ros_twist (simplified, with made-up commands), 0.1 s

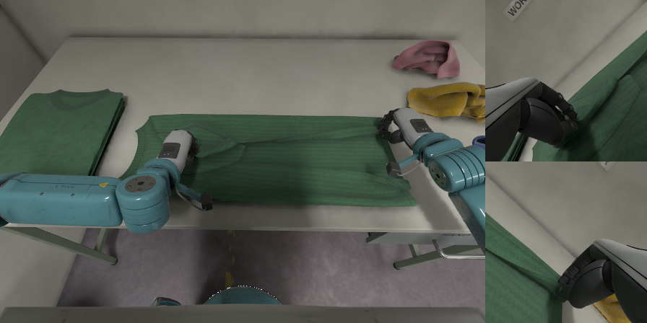R 552 -369 836, 50 -1 -87, 87 -1 50, 0, tips 14 41 122, 17 56 125, 4 55 124. L 468 126 846, 43 -1 -90, -90 2 -43, 0, tips 17 -44 122, 25 -56 125, 4 -54 124. Base. Head 0 57. Camera 161 0 1292, 54 0 -84, 0 -100 0

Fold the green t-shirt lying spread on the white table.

right_twist: {linear: {x: -0.004, y: 0.001, z: -0.002}, angular: {x: 0.00, y: 0.26, z: 0.00}}
right_gripper: {position: 0.000}
right_thumb: {thumb_x: -0.019, thumb_y: -0.108, thumb_z: 0.068}
right_index: {index_x: -0.003, index_y: 0.056, index_z: 0.030}
right_middle: {middle_x: -0.005, middle_y: 0.045, middle_z: 0.021}
left_twist: {linear: {x: 0.007, y: 0.000, z: -0.002}, angular: {x: 0.00, y: 0.17, z: 0.00}}
left_gripper: {position: 0.000}
left_thumb: {thumb_x: -0.020, thumb_y: 0.100, thumb_z: 0.050}
left_index: {index_x: 0.010, index_y: -0.070, index_z: 0.030}
left_middle: {middle_x: -0.002, middle_y: -0.036, middle_z: 0.013}
cmd_vel: {linear: {x: 0.000, y: 0.000}, angular: {z: 0.00}}
head: {pan: 0.00, tilt: 0.00}
